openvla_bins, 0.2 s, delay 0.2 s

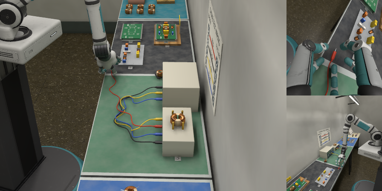R -175 -159 2029, 5 21 98, 94 33 -12, 56, tips 0 -36 147, 35 -11 146, 21 29 146, -21 29 146, -34 -11 147. Base. Camera 1037, -1 -83 -55

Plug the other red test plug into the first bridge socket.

131 131 131 127 123 123 84 128 131 128 125 129 128 127 126 128 129 125 128 131 129 128 128 128 128
